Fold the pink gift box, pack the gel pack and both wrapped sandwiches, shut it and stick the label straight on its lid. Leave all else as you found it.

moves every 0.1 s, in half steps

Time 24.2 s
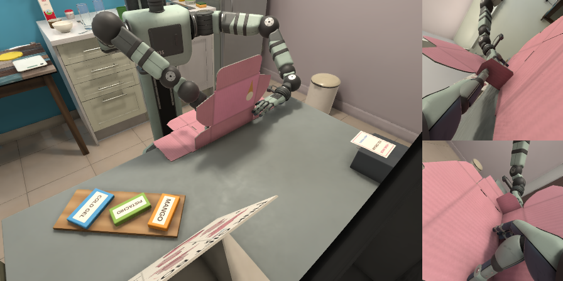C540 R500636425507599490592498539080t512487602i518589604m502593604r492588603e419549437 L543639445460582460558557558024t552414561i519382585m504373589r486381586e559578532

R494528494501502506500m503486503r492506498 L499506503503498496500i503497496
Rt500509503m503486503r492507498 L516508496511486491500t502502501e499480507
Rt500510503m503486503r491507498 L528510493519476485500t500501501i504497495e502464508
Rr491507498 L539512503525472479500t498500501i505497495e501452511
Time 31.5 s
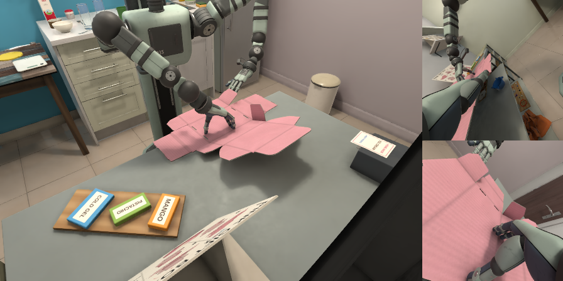C540 R501636425507599489592498538080t514489602i518590604m503591605r489590602e419549437 L523640499487598483559521578023t547413562i522381584m504373588r486381585e552540558

Rm500495502 L478438473527508478500m500499498e428394428
Rt499506501 L468448468530510476500m499497496e418408427
L459462464532510475500i500500499
L454484459529510474500i500496496
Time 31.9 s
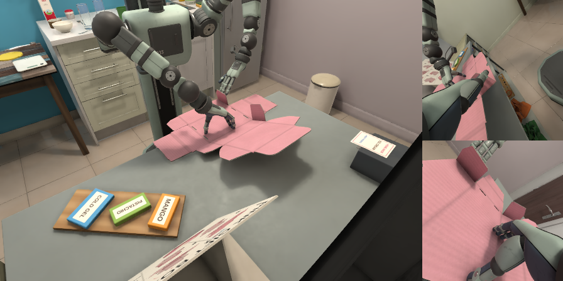C540 R501636425507599489592498538080t513489602i518590604m503591605r489590602e419550437 L516630493506600507566491574022t547413562i522384587m503372586r486381585e533519540

Rt499506501 L454504459526512476500m501497496
Rm501494502 L463518466520510482500
L475524475512508489500
Rt498505501 Li500500499
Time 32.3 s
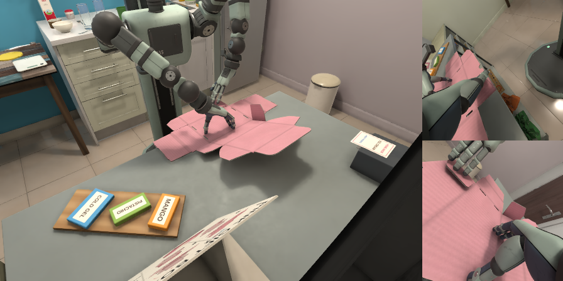C540 R501636425506599489592498538080t513489602i518590604m503591605r489590602e420549437 L509633487519596519569473567025t547413562i522380583m503370584r486381585e520516522

Rm501493502 L504500500
L525480511497500504500r500501500
Rt498506501 L541464523494500506500i500500499m500499500r500498497
Rm500493502 L553464532494500506500i500500499
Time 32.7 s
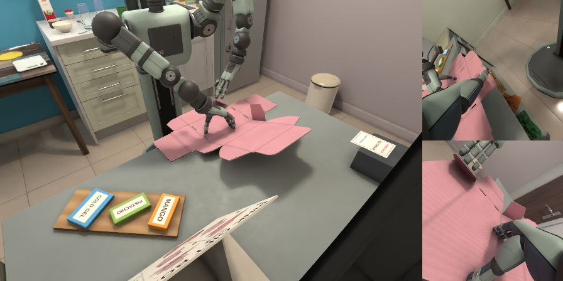C540 R501636425506599489592498538080t513489602i518590604m503591605r489590602e420549437 L515628490517597516570477568024t547413562i522383586m504368582r486382587e522515529

L560472537496500505500i501497496m500502503
Rt498506501 L555480517497500504500m500502502
Rm501492503 L545484486497502504500m500502502
L532482450494502506500m500501501
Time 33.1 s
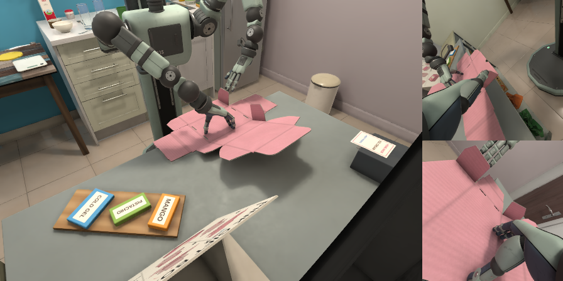C540 R501636425507599489592498538080t513489602i518590604m503591605r489590602e419550437 L526623491513598512571482568024t547413562i522382585m504371585r486381586e526514538

L519478420493500508500
Rt498506501 L513476410493502508500
Rm501491502 L513474408493502508500
L511480425492500507500
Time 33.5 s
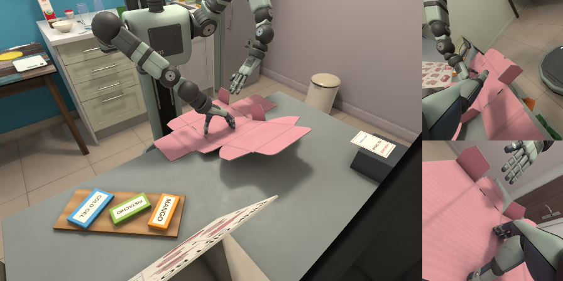C540 R501636425507599489592498538080t513489602i518590604m503591605r489590602e419549437 L529618472507600507573490568023t547413562i522382585m504371586r486381585e530518533

L509486447494500506500
Rt497506501 L505492472
L501498490
hold
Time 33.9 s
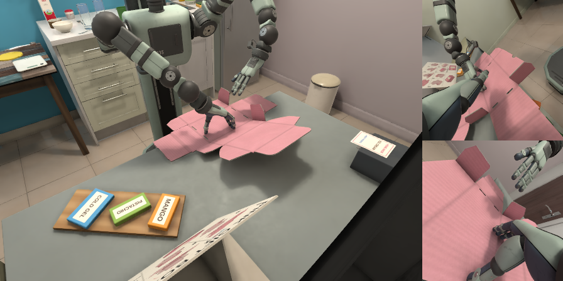C540 R501636425507599489592498538080t513489602i518590604m503590605r489590602e419549437 L529616467505600505573493568024t547413562i522382584m504371586r486381585e532521530

hold
Rm501491502
Lt501501501r500499498
Lt513512507i499504504m500504504
Rm501490503 Lt519535522i497514512m499515512r501505504
Rt497507501 Lt506559535i496524517m499524516r502512509
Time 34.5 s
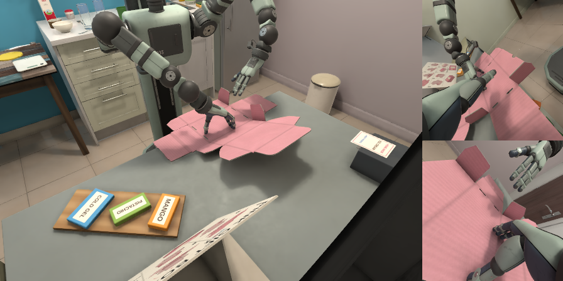C540 R501636425507599489592498538080t513489602i518590604m503590605r489590602e419549437 L529616467505600505573493568033t562431574i521391593m504380594r486385590e532521530

Lt473576536i496523514m500531514r503523513
Rt496507501 Lt454568523m500523509r502520510
Lt457545508m500514504
Lt477522498m500507501r501506501
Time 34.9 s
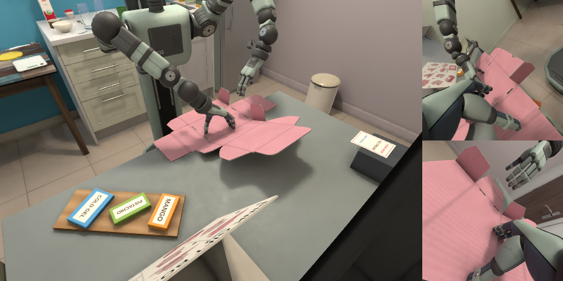C540 R501636425507599489592498538080t513489602i518590604m503590605r489590602e419549437 L529616467505600505573493568080t521505605i517410604m503407605r489407602e532521530

Lt491509497
Rm501489502 Lt494504499
Lr500501500
hold
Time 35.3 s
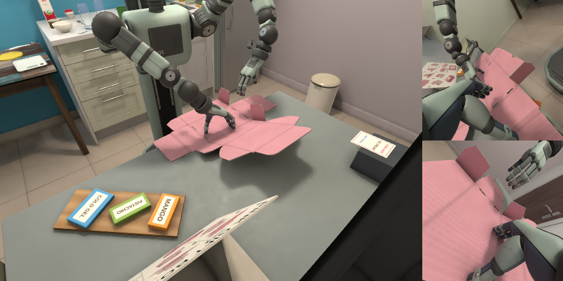C540 R501636425507599489592498538080t513489602i518590604m503590605r489590602e419549437 L530616467505600505573493568080t513511603i517410604m503410605r490410602e532521530

Lt499500500
hold
hold
hold
hold
hold
hold
hold
hold
Rm501489503
Rt497506501
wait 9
Rt498506501m502489502
hold
hold
hold
hold
L493508483497500499500
L484518468493502499500
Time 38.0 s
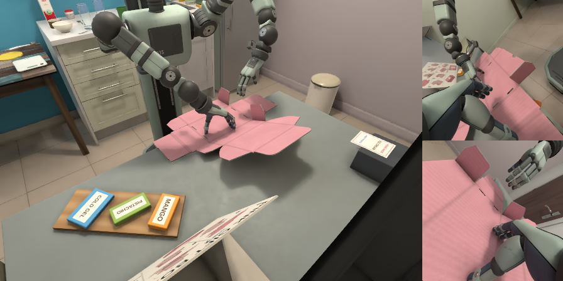C540 R501636425507599489592498538080t513489602i518590604m504590605r489590602e419550437 L529617465505600504573493568080t512511603i517410604m503410605r490410602e532521529

Rm501490502 L476530449491502500500
L472540438489502501500
L477554447491502500500
L486562467493502499500
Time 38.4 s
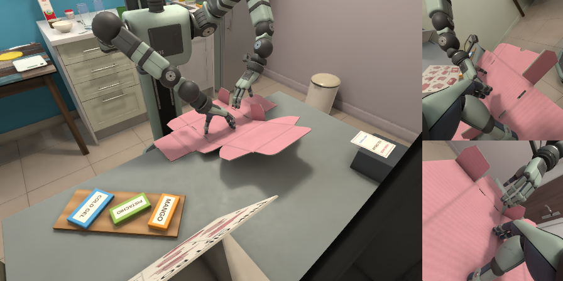C540 R501636425507599489592498538080t513489602i518590604m504590605r489590602e419549437 L524626454505600497574498567080t512511603i517410604m503410605r490410602e533528518

L494560485
L497554495
R491530500 L499542498
R491524500 L500532500
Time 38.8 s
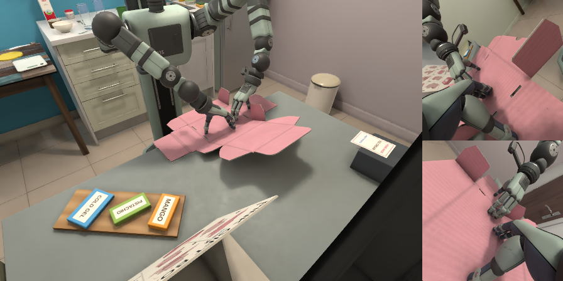C540 R501636425507599489592498538080t513489602i518590604m504590605r489590602e419549437 L522636452505600495574500567080t512511603i517410604m504411605r490410602e536535513

R490508499 L502530503
R484490493 L504530503m499498502
R468476476503502505500t501501501 L505530504
R454466464505506504500t502497501m500499500 Lt500498501
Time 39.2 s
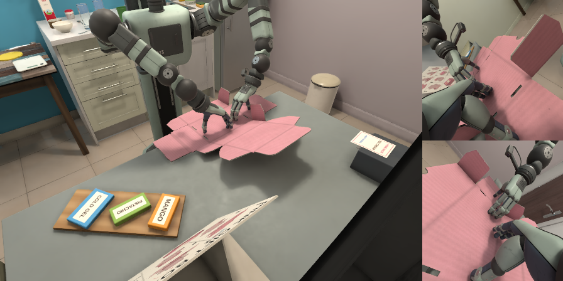C540 R497633423504599490593500537078t511494603i518590604m504581607r489590602e417547437 L522636451504600492575503567080t513513603i517411604m505413604r490410602e536536513

R438468450506508503500m499507498 Li501500500m498496503
R428474442505508502500t501496500m499509498 Lt500497501
R426478438505508502500 Lm498495503
R425480437506510503500 Lt500496501m497494502
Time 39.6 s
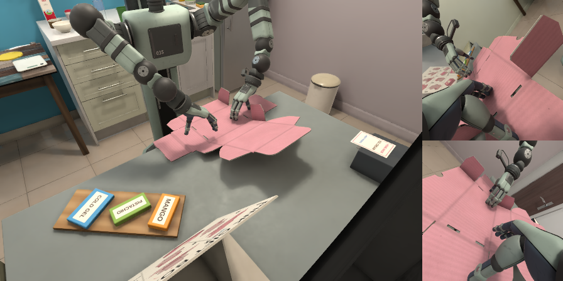C540 R482627411502600494595500531080t512490603i518590604m504588605r489590602e405544435 L522636451503600491575504566080t513512603i518411604m504413605r490410602e537536513

R426480438506510503500 L503532505
R430480441506508503500 Li499500500m497493502
R447484454505506502500 Lt500496501
R464490470503506501500 Lt500495501m497492501
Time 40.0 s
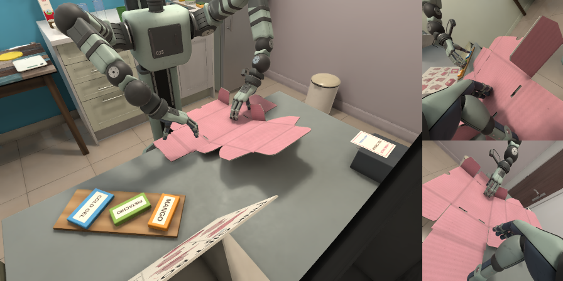C540 R467622399500600499597500525080t512489603i518590604m504589605r489590602e396543434 L522636451503600491575504566080t513512603i518411604m504413606r490410602e537536513

R484498484
R495502491 Lm497491500
Lt500495501
Lm497491500
Lt501495501
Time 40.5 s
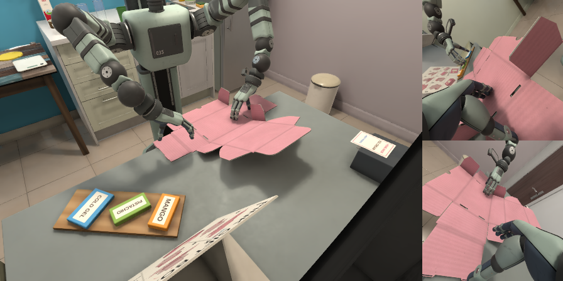C540 R464621398500600499597500524080t512489603i518590604m504589605r489590602e394543434 L522636452503600491575503567080t512510603i517411604m504411605r490410602e537536513

Lt501495501
R503504496 Lt501494501m496491500
R504506495
R503506494 Lt501496500m496491500
hold
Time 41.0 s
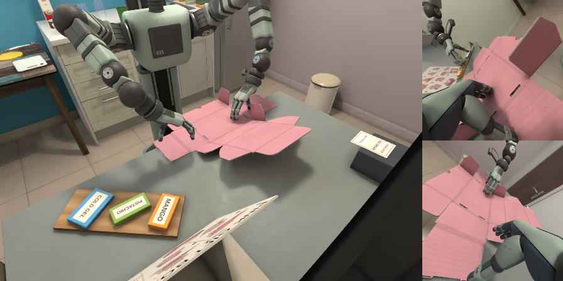C540 R465622397500600499597500524080t512489603i518590604m504589605r489590602e395544434 L523636452504600491575503566080t512510603i517411604m504411605r490410602e537536513

hold
Lt501495501m496491499
hold
Rt503502501i500501500
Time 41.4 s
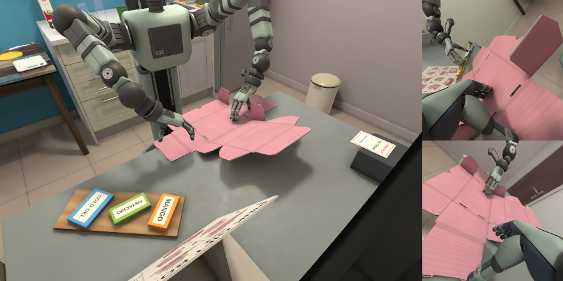C540 R465622397500600499597500524080t512489603i518590604m504589605r489590602e395544434 L522636451504600492575502567080t513512602i517411604m501404604r490410602e536536513

Rt524516502i501505498m500506499r500502500
Rt546542493i502519489m500519495r499511497 Lm500501501
Rt548566477i504525483m500532487r498520491 Lm500503502
Rt522577462i504523482m500531483r497525484 Li501500500m501505502
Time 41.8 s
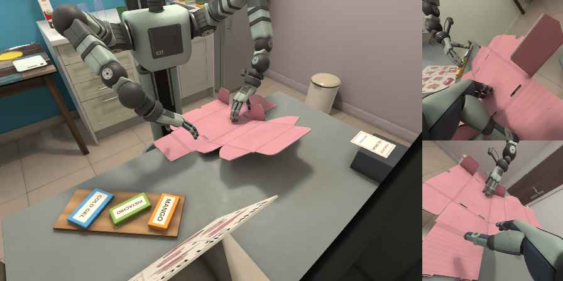C540 R465622397500600499597500524069t556524599i520604597m503608601r488600599e395544434 L522636451505600493574501567080t513512602i517411604m500401604r490410602e536535512

Rt493562465m500517489r497517488 Lm501507503
Rm500508493r498509492 Lm502508503
Rt485515492m500504496r499507493 Lm502510503
Rt491506497i500504496 Lm503512503
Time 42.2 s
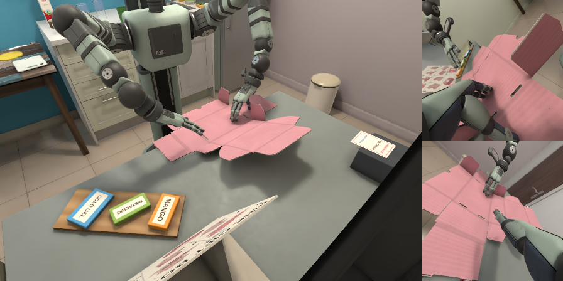C540 R465622397500600499597500524024t551585564i522616587m503627587r486620584e395544434 L522636451505600493574501567080t513513602i518411604m501401604r490410602e536535512

Rt495503499 Lm503513503
Rm500501499 Lm503515503
Ri500500499 Lt499492502i499500500m504517503
Ri500500499 Lm504519503
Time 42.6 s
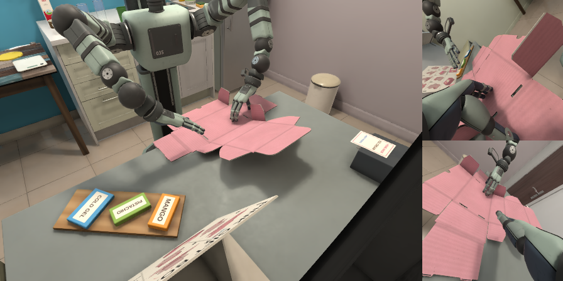C540 R465622397500600499597500524024t547587563i522618584m503629586r485622582e395544434 L522636451504600492574502567080t514513602i518412605m501404604r490410602e536536513

Rt500501499i500502498 Li499499500m504519503
Lt498492502m504519503
R501506493502502499500t501500499 Li499498499m504519503
R497518483501510497500t498501500i500501499 Lm504518503
